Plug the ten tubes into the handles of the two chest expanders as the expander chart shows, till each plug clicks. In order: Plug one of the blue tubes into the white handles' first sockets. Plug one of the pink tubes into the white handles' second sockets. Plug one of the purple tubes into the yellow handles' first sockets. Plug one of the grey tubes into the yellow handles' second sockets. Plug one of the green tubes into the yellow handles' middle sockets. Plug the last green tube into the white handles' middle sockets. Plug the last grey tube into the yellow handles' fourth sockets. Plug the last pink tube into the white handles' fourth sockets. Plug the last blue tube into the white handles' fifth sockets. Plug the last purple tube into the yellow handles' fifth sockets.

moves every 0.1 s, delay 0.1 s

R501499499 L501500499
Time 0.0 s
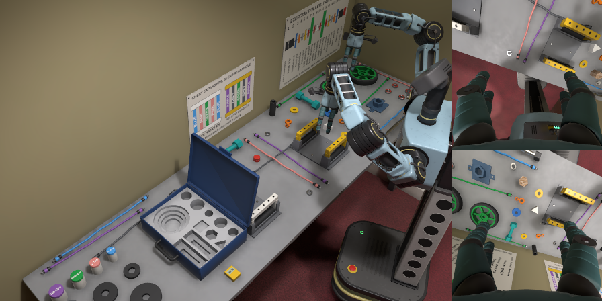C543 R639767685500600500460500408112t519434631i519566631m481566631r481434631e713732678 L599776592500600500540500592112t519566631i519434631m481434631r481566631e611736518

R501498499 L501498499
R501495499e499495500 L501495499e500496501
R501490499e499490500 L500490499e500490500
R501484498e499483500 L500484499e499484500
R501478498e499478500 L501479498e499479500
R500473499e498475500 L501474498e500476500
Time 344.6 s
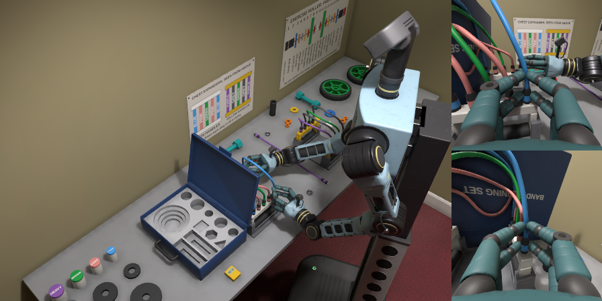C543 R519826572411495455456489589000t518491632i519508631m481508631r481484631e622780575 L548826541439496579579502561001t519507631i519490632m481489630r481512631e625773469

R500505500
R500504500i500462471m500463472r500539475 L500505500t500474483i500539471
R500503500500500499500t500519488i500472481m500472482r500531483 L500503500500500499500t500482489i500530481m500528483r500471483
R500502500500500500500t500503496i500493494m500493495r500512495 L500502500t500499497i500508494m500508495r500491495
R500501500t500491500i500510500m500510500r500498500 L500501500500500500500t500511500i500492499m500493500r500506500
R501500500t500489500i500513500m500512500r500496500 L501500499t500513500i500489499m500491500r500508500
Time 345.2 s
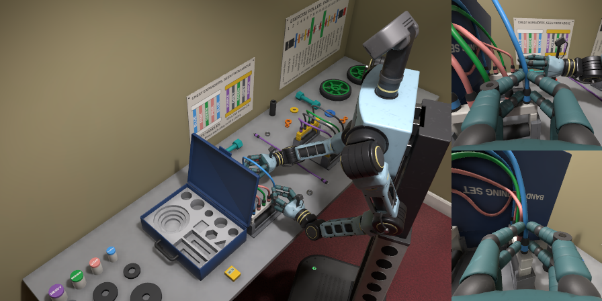C543 R519826572411495455456489589001t518490631i519508631m481509631r481484631e623780575 L548826541438495579579502562002t519508631i519490631m481488630r481513631e625773469

Rt500488501i500514501m500512500r500495500 Lt500513501i500488500m500490501r500508501
R502498501t500495500i500508500m500506500 L501499498t500505501i500494501m500490502r500505501
R507498503i500502500m500501500r500499500 L504498494m500490502r500501500e501498492
R513497505t500501500 L508497488t500499500m500490502e504496489
R521495508 L513496482500501500500t500499500i500501500m500491502e509493485
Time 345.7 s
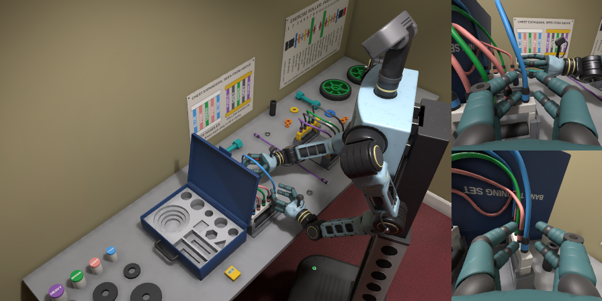C543 R519826572411496455456489589027t518479631i519521631m481521631r481480631e624781575 L548826541439496579579502562026t519521631i519479631m481484630r481521631e626772468

R528492510501499500500t500501500 L518495478500502500500m500493502
R533489510503499499500 L520495481499506499500m500500501
R534485508506499498500 L519497486497509499500m500504500
R531480504508498496500 L516499494496513498500m500505499
R528475500510498496500 L513501500495517498500
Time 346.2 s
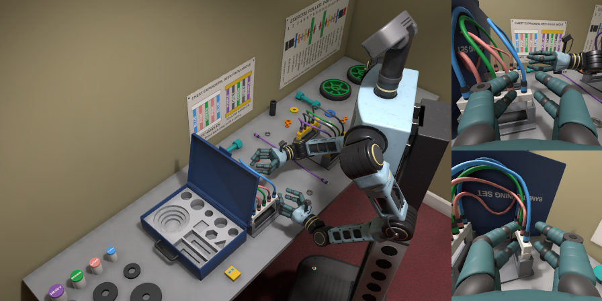C543 R531822577411499455455487588024t518480631i519520631m481520631r481480631e638781574 L555824533443498582582502557024t519520631i519480631m481476632r481520631e630769459

R523470496511498495500 L511501504495519497500
R518467494512497495500 L510501506494520497500
R513462492513497495500 L510501507493521497500m500501500
R510459490513497495500 L509501508493521497500
R508457489512498495500 L510502508493521496500e460504471
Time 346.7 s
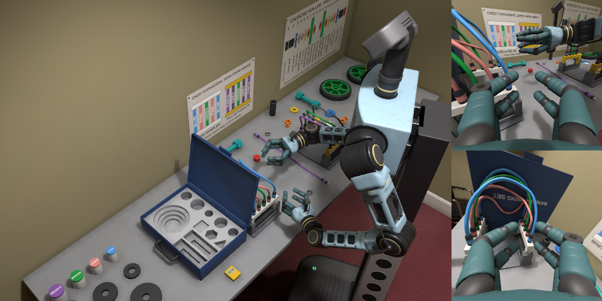C543 R541811576413513453451477584024t518480631i519520631m481520631r481480631e656778574 L561824535465506593594502535024t519520631i519480631m481479631r481520631e622770446

R506458489512498495500 L510502508493521496500e458504475
R505461490511497496500 L509502507494519497500e459503480
R504465492510497496500 L507502506495517497500e464502487
R504474494507498497500 L506502504496513498500
R503482496504499498500 L504501502497509499500
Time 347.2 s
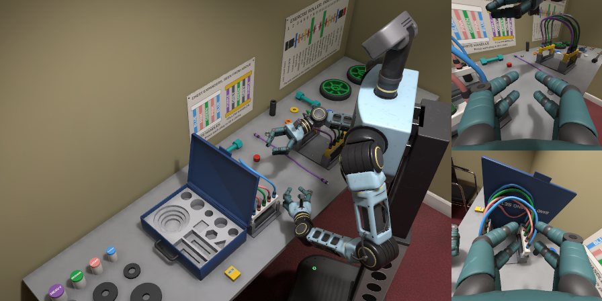C543 R544794571416529454446466576024t518480631i519520631m481520631r481480631e664775577 L566825538495517598600499505024t519520631i519480631m481480631r481520631e606771436

hold
R501496499501500500500 L501500501499502500500
hold
hold
hold
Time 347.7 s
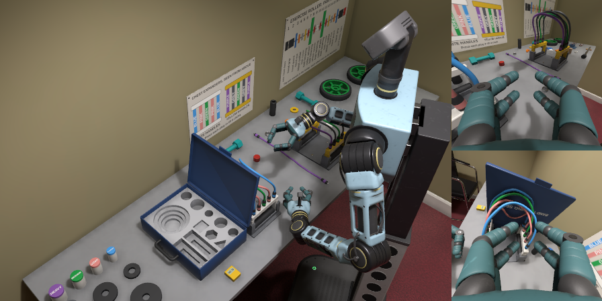C543 R545788570418534454444463574024t518480631i519520631m481520631r481480631e664775577 L567826539505520598600497495024t519520631i519480631m481480631r481520631e601771435

hold
hold
hold
R500500499
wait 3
B500499501
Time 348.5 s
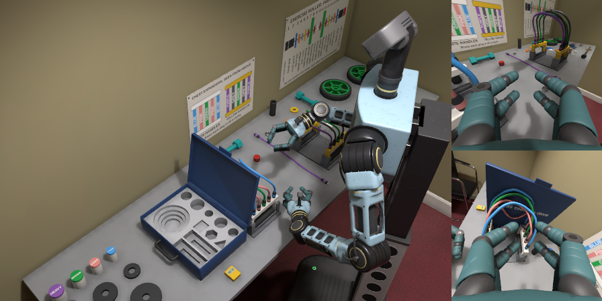C543 R545788570418534454444463574024t518480631i519520631m481520631r481480631e664775577 L567826539505520598600497495024t519520631i519480631m481480631r481520631e601771435

B499492507
B496480519
B494466532
B492454543
B491447549
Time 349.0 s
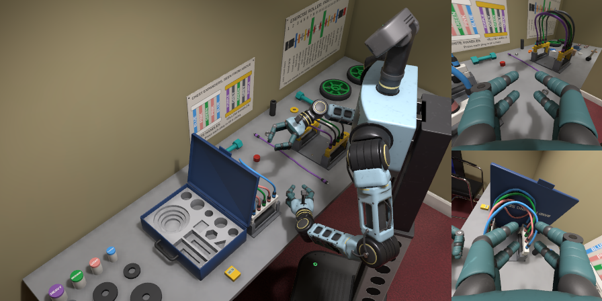C543 R546788572421534449439462570024t518480631i519520631m481520631r481480631e665775586 L571826543498520598600497502024t519520631i519480631m481480631r481520631e610771441

B491445551
B492447549
B492454543
B494465533
L499500497 B496479521
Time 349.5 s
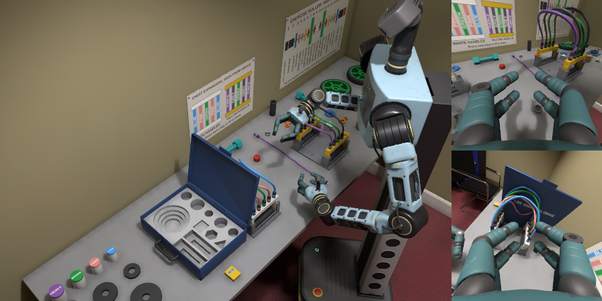C543 R552788582431533436428463559024t518480631i519520631m481520631r481480631e666775616 L581826558482520596598498519024t519520631i519480631m481480631r481520631e638771464

B498490510
B495490510
B490479521
B484465535
B480454546
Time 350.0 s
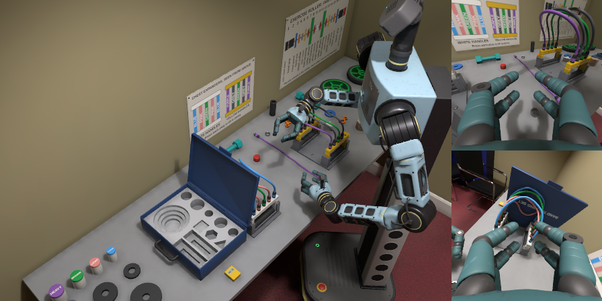C543 R553788583436535431423462552024t518480631i519520631m481520631r481480631e666775627 L584826561474519595596497527024t519520631i519480631m481480631r481520631e648771473

B478449551
B477448552
B479452549
B483460541
B487471529
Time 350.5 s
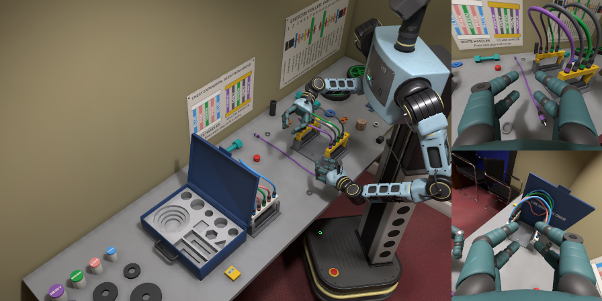C543 R564788594450533420415463537024t518480631i519520631m481520631r481480631e665775655 L599825578457520588590498544024t519520631i519480631m481480631r481520631e677771500

B493485515
hold
hold
hold
hold
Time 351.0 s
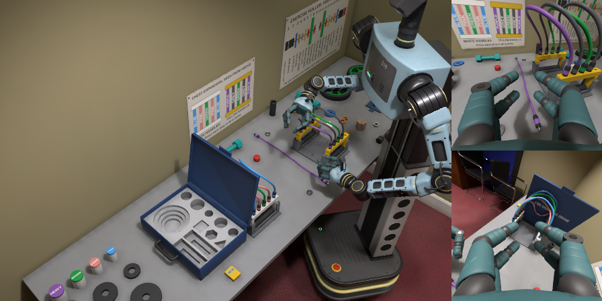C543 R565788595453534418414463534024t518480631i519520631m481520631r481480631e664775663 L600826580454520586588497548024t519520631i519480631m481480631r481520631e684771509

hold
hold
hold
hold
hold
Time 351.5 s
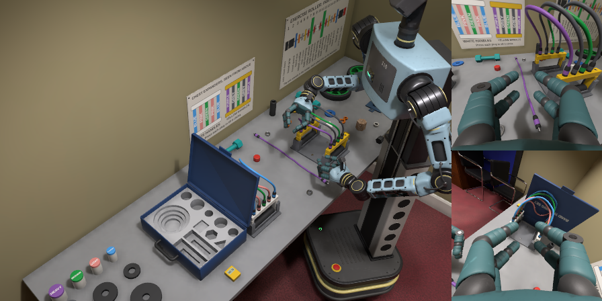C543 R566788596453534418414463534024t518480631i519520631m481520631r481480631e664775663 L600826581454520586588497548024t519520631i519480631m481480631r481520631e684771509

R499502503502499500500 L500500500499501499500
R497505507504497500500 L499501501497501497500
R494511513507495499500 L498502502494503493500
R491517519511493498500 L496504502491505490500
R487521524514491498500 L495505502489506487500
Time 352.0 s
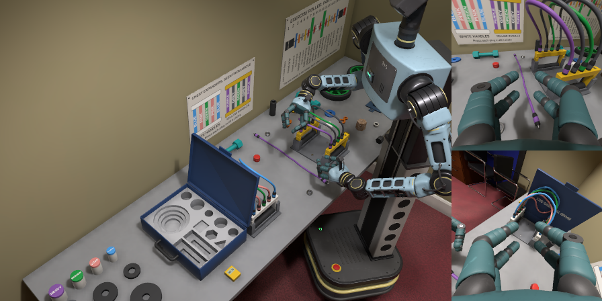C543 R564790598457539419412461528024t518480631i519520631m481520631r481480631e661775666 L600826581457526586589495546024t519520631i519480631m481480631r481520631e682771507

R486524527516489498500 L494506502487507485500
R485526529517488498500 L494506502486507484500
R485526530518488498500 L494506502486507484500
R485526531518488498500 L494506501485507484500
R485525531518488498500 L494506501485507484500
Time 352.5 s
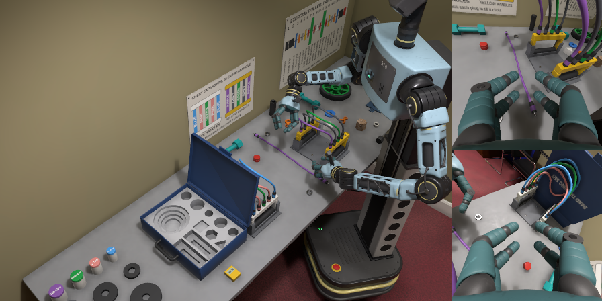C543 R558802610471559425409460503024t518480631i519520631m481520631r481480631e647776676 L598830582475551583590482539024t519520631i519480631m481480631r481520631e667768495

R486525530518488498500 L494506502485506484500
R486525530518489498500 L494507503485505485500
R487526530518489498500 L497507503484503486500
R488526531518489498500 L500507504483501489500
R489526532518489498500 L504507505481498492500
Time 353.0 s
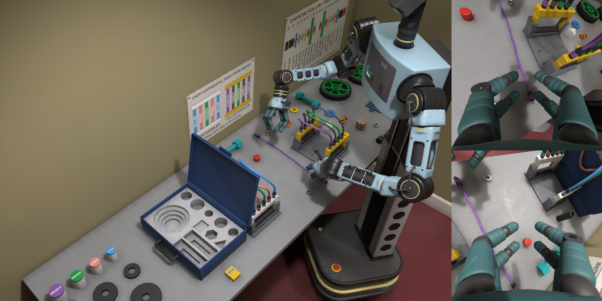C543 R551814624486578439409465476024t518480631i519520631m481520631r481480631e633773683 L596833583495572570588470537024t519520631i519480631m481480631r481520631e653770496

R489526534519489498500 L507507507480496495500
R489526534519490499500 L509507507479494497500
R490526534519490499500 L510507508479493498500
R490526534518490499500 L510508508479493499500
R490526533518490498500 L510508508479493499500
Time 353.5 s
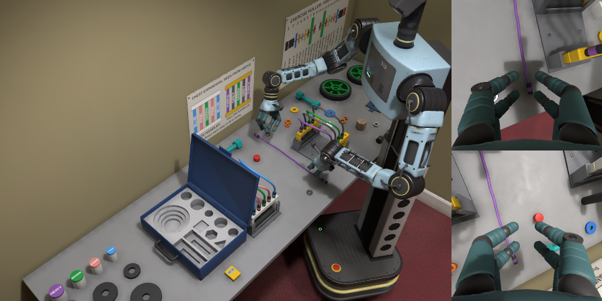C543 R546827639496592462415477453024t518480631i519520631m481520631r481480631e621769686 L599837586497589545582477552024t519520631i519480631m481480631r481520631e649773503

R490526533519490498500 L510508507478493499500e490510528
R490525533519490498500 L510508507478492499500
R491523531517490499500 L509507507480493499500
R492521527515491499500 L508506506483494499500
R495516520512493500500 L507504505487496499500
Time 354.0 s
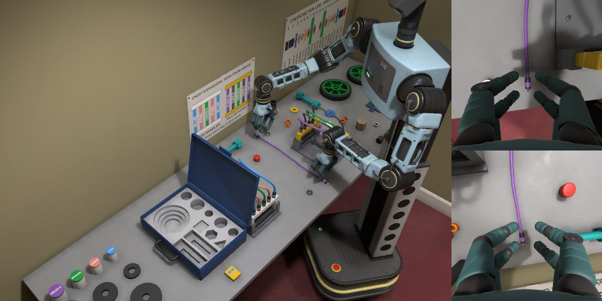C543 R541839654502599487423494436024t518480631i519520631m481520631r481480631e612767684 L602841588496599514575493565024t519520631i519480631m481480631r481520631e646778515

R497510513508496500500 L505503503491497499500
R499504506505498500500
R500501502 L502500500498499500500
hold
hold
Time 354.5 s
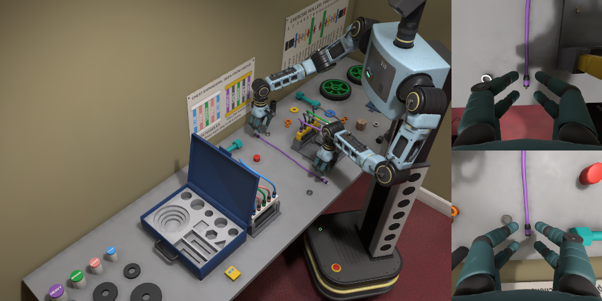C543 R540842659504600497427500432024t518480631i519520631m481520631r481480631e608766683 L603842589497600504573500568024t519520631i519480631m481480631r481520631e644779522

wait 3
R502499499 L501500498
hold
hold
R501499499
hold
hold
R501504499500498501500 L501505499
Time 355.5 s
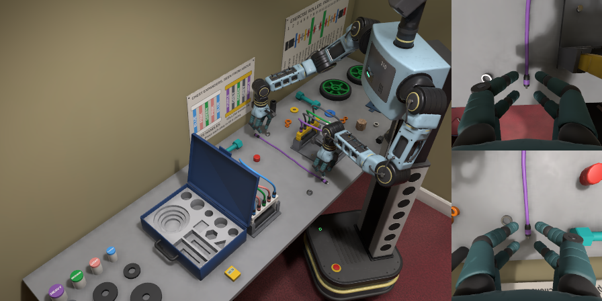C543 R540842659503600497427501432024t518480631i519520631m481520631r481480631e608766683 L604843589497600503573500568024t519520631i519480631m481480631r481520631e644779522

R501510499500497501500 L501511499
R502519498500495500500 L501520499
R502525498500494500500 L501526500
R501528498 L500528500
R501525499500497501500 L500526500
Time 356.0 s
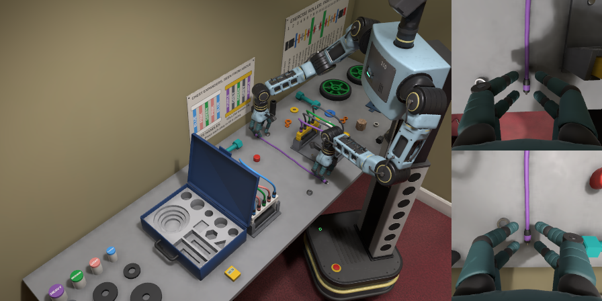C543 R540850659504600497431500428024t518480631i519520631m481520631r481480631e607767680 L604850589497600503573500569024t519520631i519480631m481480631r481520631e644779523

R502519499 L500519500
R502512499 L501512500
L501506500
hold
L501502499500501500500
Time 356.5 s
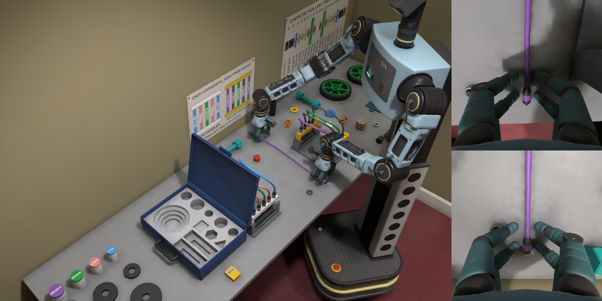C543 R540856659503600497432500427024t518480631i519520631m481520631r481480631e606768676 L603856589497600503573500568024t519520631i519480631m481480631r481520631e644780526

Rt500505500i500496500m500496500r500504500 Lt500494500i500505500m500504501r500496501
hold
Rt500505500i500496500m500495500 Lt500494500i500505500m500505500r500496500
Rt500505500i500496500m500495500r500504500 Lt500494500i500505500m500506500r500494500
Rt500505500i500496500r500504500 Lt500494500i500505500m500507500r500494500
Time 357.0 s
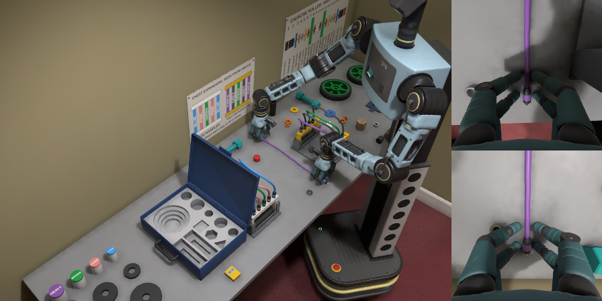C543 R540856659502600497432500427016t518485631i519517631m481518631r481482631e606768676 L603856589497600503574500568014t519515631i519484631m481481632r481518631e644780526

Rt500505500i500496500m500495500r500504500 L502503500t500494500i500505500r500494500
Rt500505500i500496500m500495500r500504500 Lt500494500i500505500m500507499r500494500
Rt500505500i500496500m500495500r500504500 Lt500494500i500506500m500508499r500494500
Rt500505500i500495500m500499500r500499500 Lt500493499r500499499
R502502500t500506500r500499500 Lt500495498i500504498m500504498r500497499
